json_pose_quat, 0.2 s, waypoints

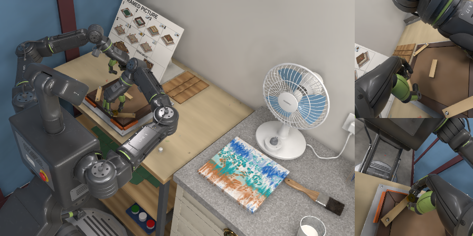R 355 119 64, 0 0 -100, -95 32 0, 20, tips 15 27 125, 24 63 126, 7 62 126, -10 40 66, -21 39 59. L 490 242 115, 0 0 -100, -68 73 0, 17, tips 16 -24 107, 17 -70 108, 6 -43 74, -10 -40 66, -21 -39 60. Base. Camera -358 -825 1191, 55 46 -70, 70 -71 8
{"right": {"position": [0.355, 0.119, 0.064], "rotation": [0.001, -0.583, 0.813, 0.002], "gripper": 0.020, "thumb": [0.015, 0.027, 0.125], "index": [0.024, 0.063, 0.126], "middle": [0.007, 0.062, 0.126], "ring": [-0.010, 0.040, 0.066], "little": [-0.021, 0.039, 0.059]}, "left": {"position": [0.490, 0.242, 0.115], "rotation": [0.001, 0.366, -0.931, 0.001], "gripper": 0.017, "thumb": [0.016, -0.024, 0.107], "index": [0.017, -0.070, 0.108], "middle": [0.006, -0.043, 0.074], "ring": [-0.010, -0.040, 0.066], "little": [-0.021, -0.039, 0.060]}, "base": [0.000, 0.000, 0.000]}

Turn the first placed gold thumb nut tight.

{"right": {"position": [0.355, 0.117, 0.064], "rotation": [0.003, -0.417, 0.909, -0.002], "gripper": 0.017, "index": [0.024, 0.062, 0.126], "middle": [0.007, 0.057, 0.125], "ring": [-0.010, 0.040, 0.065], "little": [-0.022, 0.039, 0.059]}, "left": {"position": [0.491, 0.241, 0.115], "rotation": [0.000, 0.366, -0.931, 0.000], "gripper": 0.018, "index": [0.017, -0.070, 0.107], "middle": [0.006, -0.044, 0.074]}}
